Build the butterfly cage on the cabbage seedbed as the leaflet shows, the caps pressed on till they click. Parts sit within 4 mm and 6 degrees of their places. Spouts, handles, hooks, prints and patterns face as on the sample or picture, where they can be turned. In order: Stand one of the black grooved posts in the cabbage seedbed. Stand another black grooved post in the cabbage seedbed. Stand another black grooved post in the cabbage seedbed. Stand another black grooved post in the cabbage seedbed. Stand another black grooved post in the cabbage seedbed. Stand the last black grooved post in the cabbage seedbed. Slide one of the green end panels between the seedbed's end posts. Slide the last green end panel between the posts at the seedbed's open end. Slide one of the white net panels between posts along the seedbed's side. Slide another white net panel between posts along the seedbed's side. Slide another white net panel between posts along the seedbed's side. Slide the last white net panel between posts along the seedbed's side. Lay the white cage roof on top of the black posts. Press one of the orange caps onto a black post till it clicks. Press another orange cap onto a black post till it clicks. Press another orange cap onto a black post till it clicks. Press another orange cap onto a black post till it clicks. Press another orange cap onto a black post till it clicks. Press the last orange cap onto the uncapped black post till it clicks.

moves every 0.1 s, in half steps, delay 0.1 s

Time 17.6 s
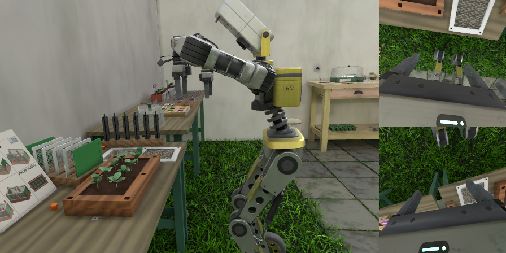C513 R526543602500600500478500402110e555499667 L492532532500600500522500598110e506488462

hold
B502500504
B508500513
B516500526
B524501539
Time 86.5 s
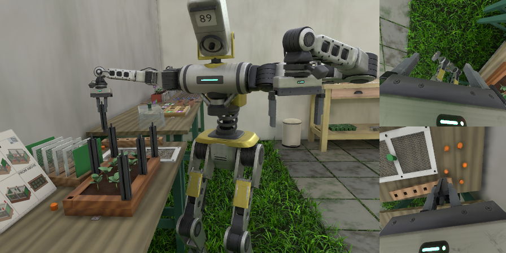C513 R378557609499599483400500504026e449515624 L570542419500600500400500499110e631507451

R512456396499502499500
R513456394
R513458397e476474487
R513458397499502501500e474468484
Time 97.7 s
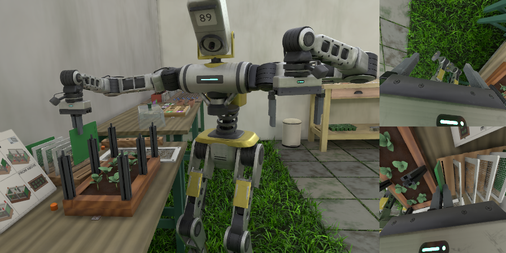C513 R389558498500600500402500520004e407521568 L570542419500600500400500500110e631507451

R515414411500448500500e496454402 Le500502500
R517420401500442500500e506436401 Le500502500
R520424399500440500500e517424404
R527432400499438501500e525422407
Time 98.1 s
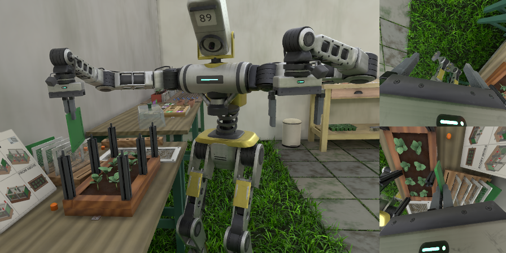C513 R392540479501600501402501481004e406513547 L570542419500600500400500500110e631507451

R537438405499438501500e535428415
R549452412499436501500e540434423
R558462418499436501500
R567472426499436501500
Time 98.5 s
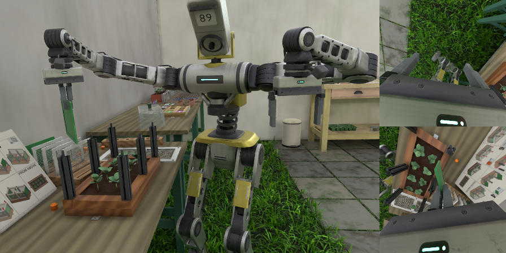C513 R401529459500600501421500439004e413497528 L570542419500600500400500500110e631507451

R578482432500436500500
R585494436500436500500
R589500440500438500500
R584508446500444500500
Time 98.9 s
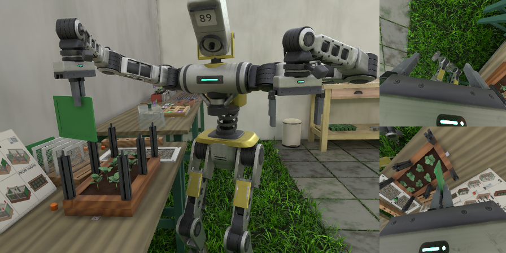C513 R418525445499600500457500410004e422493514 L570542419500600500400500500110e631507451

R572516454500450500500
R546520470499466499500
R523520484499484499500
R509514495500494500500
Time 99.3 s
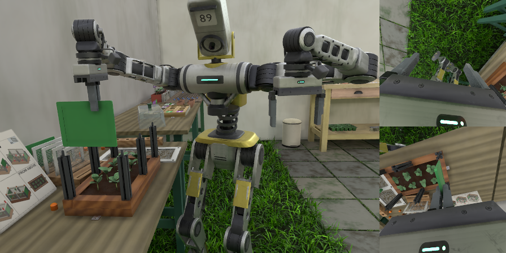C513 R431529437500600500487500401004e429494506 L570542419500600500400500500110e631507451

R504506499
hold
R500500500
hold
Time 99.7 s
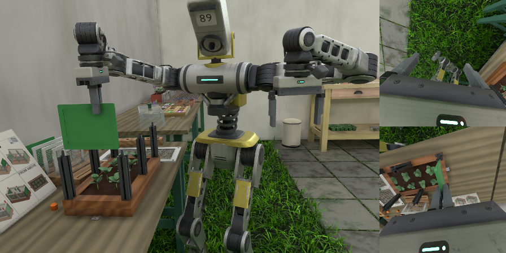C513 R432530436500600500488500401004e429495505 L570542419500600500400500500110e631507451

hold
R499508501
R499518501
R499524501
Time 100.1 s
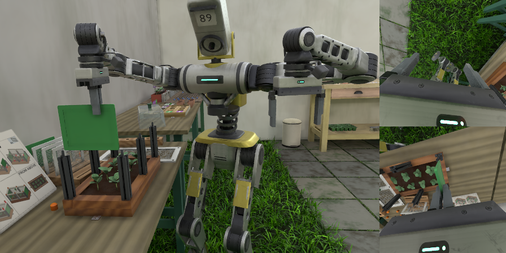C513 R432531436500600500488500401004e429495506 L570542419500600500400500500110e631507451

R500524500
R500520500
R500516500
R500516500
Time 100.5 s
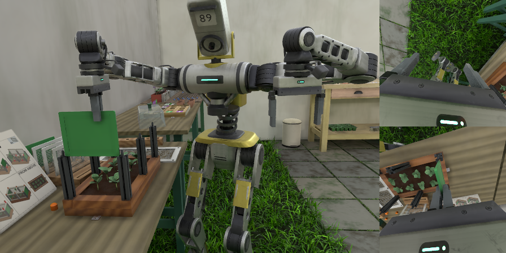C513 R432536436500600500488500401004e428498506 L570542419500600500400500500110e631507451

R500516500
R500512500
R500504500
hold
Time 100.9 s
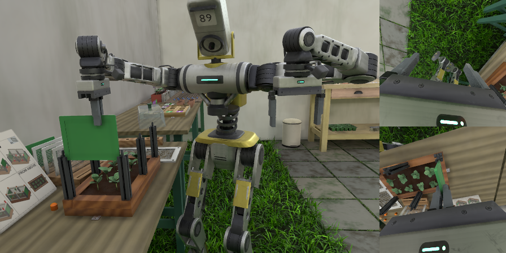C513 R432539436500600500488500401004e427499506 L570542419500600500400500500110e631507451

hold
R500512500
R500528500
R500544500
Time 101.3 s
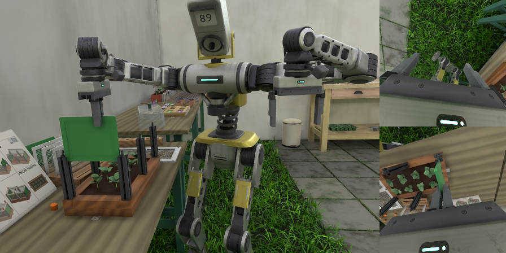C513 R432540436499600500488500401004e427500507 L570542419500600500400500500110e631507451

R500552500
R500556500
R500556500
R500556500
